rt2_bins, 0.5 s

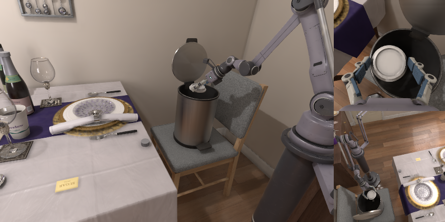R 466 -333 117, 66 -18 -73, -27 -96 0, 95. Camera 271 641 504, 31 -81 -49, -92 -38 6

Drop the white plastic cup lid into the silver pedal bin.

0 126 90 109 127 128 112 0
